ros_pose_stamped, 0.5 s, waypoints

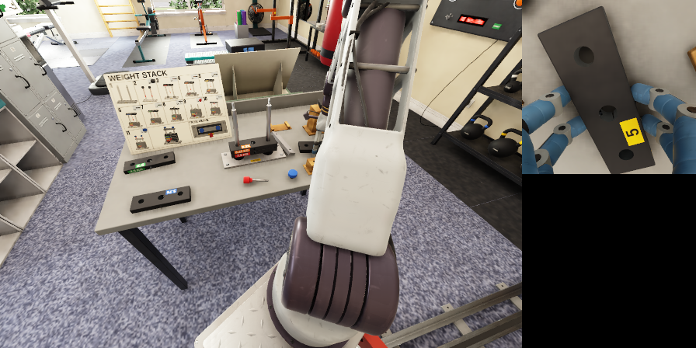R 631 -481 817, -1 1 -100, 52 -86 -1, 57, tips 18 -44 147, 18 29 146, -18 42 147, -18 -31 147. Base. Head -41 46. Camera 292 138 1329, 53 -45 -72, -65 -76 0
pose: {position: {x: 0.6313, y: -0.4806, z: 0.8168}, orientation: {x: -0.963, y: -0.269, z: 0.003, w: 0.004}}
gripper: {position: 0.0572}
thumb: {thumb_x: 0.0180, thumb_y: -0.0440, thumb_z: 0.1465}
index: {index_x: 0.0184, index_y: 0.0292, index_z: 0.1464}
middle: {middle_x: -0.0184, middle_y: 0.0418, middle_z: 0.1467}
ring: {ring_x: -0.0184, ring_y: -0.0313, ring_z: 0.1465}
base: {forward: 0.0000, left: 0.0000, turn_left: 0.000}
head: {pan: -0.707, tilt: 0.804}

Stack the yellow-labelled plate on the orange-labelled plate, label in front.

pose: {position: {x: 0.6310, y: -0.4811, z: 0.8567}, orientation: {x: -0.964, y: -0.267, z: 0.003, w: 0.004}}
gripper: {position: 0.0389}
thumb: {thumb_x: 0.0179, thumb_y: -0.0116, thumb_z: 0.1385}
index: {index_x: 0.0184, index_y: -0.0152, index_z: 0.1241}
middle: {middle_x: -0.0184, middle_y: -0.0055, middle_z: 0.1306}
ring: {ring_x: -0.0184, ring_y: 0.0143, ring_z: 0.1242}
